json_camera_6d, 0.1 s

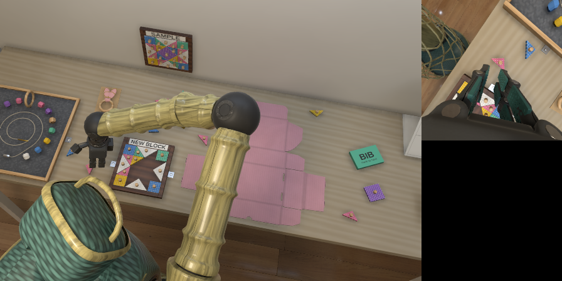R -398 68 1486, -25 49 84, -15 -87 46, 22. Base. Camera 2251, 3 -47 -88
{"arm": {"position": [-0.398, 0.068, 1.486], "rotation": [-0.957, 0.015, -0.291, -0.154, -0.873, 0.463], "gripper": 0.022}, "base": [0.000, 0.000, 0.000]}

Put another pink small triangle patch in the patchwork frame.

{"arm": {"position": [-0.432, 0.064, 1.493], "rotation": [-0.914, -0.007, -0.406, -0.198, -0.866, 0.460], "gripper": 0.021}, "base": [0.000, 0.000, 0.000]}
